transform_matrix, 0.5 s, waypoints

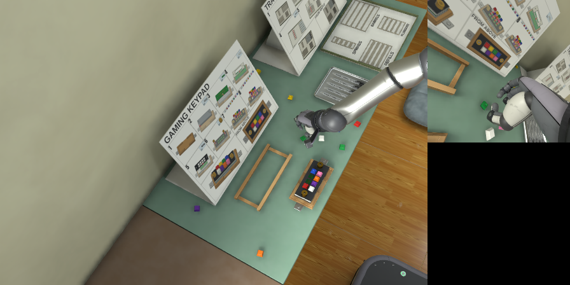R 557 -173 56, 0 0 -100, 90 -43 0, 6, tips 14 26 90, 15 53 91, 5 36 62, -8 34 55. Base. Camera 273 583 1312, 35 -40 -85, -84 -53 -10
matrix: 0.429 0.903 -0.003 0.557 0.903 -0.429 0.003 -0.173 0.002 -0.004 -1.000 0.056; gripper: 0.006; thumb: 0.014 0.026 0.090; index: 0.015 0.053 0.091; middle: 0.005 0.036 0.062; ring: -0.008 0.034 0.055
base: 0.000 0.000 0.000

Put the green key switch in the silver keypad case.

matrix: 0.475 0.880 -0.002 0.563 0.880 -0.475 0.001 -0.182 0.000 -0.002 -1.000 0.011; gripper: 0.005; index: 0.015 0.052 0.091
